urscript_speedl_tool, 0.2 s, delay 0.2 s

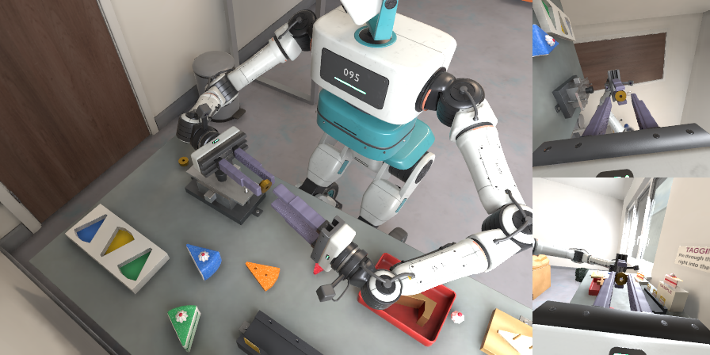R -36 623 486, 69 -3 -72, -72 0 -69, 28. L -1 629 450, -69 -14 71, 10 -99 -10, 47. Camera 832, -4 78 63, 100 5 0

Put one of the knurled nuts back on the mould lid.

speedl(in_tool([0.000, 0.000, 0.000, 0.00, 0.00, 0.00]), a=5) # right
rq_move(219) # right
speedl(in_tool([0.001, -0.002, 0.053, 0.00, 0.00, 0.00]), a=5) # left
rq_move(162) # left
